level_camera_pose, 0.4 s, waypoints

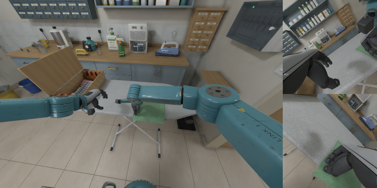R -33 496 361, -3 97 -23, 13 23 96, 10, tips 15 34 124, 21 59 125, 5 59 125. L -221 408 368, 18 94 29, -10 31 -95, 53, tips 15 -12 124, 22 -81 126, 4 -81 125. Base. Head 6 43. Camera 1395, 0 68 73, 100 0 0
R492624340497597477513523596010t500500500i500500500m500500500 L445602342518594529490531405053t500500500i500500500m500500500 B500500500 E500500

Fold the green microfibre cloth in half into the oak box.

R492623340496598479513521597015t500498500i500504500m500503501 L446602342519594530489532406054
